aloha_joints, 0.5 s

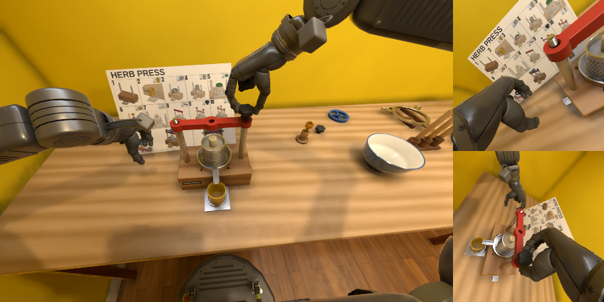R joints 130 43 -104 104 124 -58 -10, 432 -80 266, -1 0 -100, 38 92 0, 29, tips 15 21 125, 23 65 125, 6 65 125, -10 43 56, -22 42 51. L joints 102 60 -86 133 65 -85 73, 419 201 144, 0 1 -100, -100 0 0, 52, tips 15 -13 125, 24 -80 126, 7 -80 125, -10 -40 66, -22 -40 60. Torso joints 262. Base. Head -5 45. Camera 104 -7 489, 65 -6 -76, -8 -100 1
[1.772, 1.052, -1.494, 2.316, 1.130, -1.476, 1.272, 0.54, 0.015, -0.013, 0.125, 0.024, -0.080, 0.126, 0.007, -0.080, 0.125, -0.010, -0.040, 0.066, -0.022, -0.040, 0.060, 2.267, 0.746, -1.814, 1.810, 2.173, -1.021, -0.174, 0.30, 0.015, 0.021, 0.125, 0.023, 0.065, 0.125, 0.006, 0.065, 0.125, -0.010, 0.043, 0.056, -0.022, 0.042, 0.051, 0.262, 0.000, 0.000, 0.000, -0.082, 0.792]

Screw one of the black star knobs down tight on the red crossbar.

[1.771, 1.051, -1.494, 2.315, 1.129, -1.475, 1.272, 0.54, 0.015, -0.013, 0.125, 0.024, -0.080, 0.126, 0.007, -0.080, 0.125, -0.010, -0.040, 0.066, -0.022, -0.040, 0.059, 2.660, 0.538, -2.163, 2.018, 1.762, -0.975, 1.178, 0.15, 0.018, 0.046, 0.118, 0.021, 0.053, 0.121, 0.007, 0.054, 0.122, -0.010, 0.044, 0.055, -0.021, 0.041, 0.052, 0.262, 0.000, 0.000, 0.000, -0.084, 0.792]
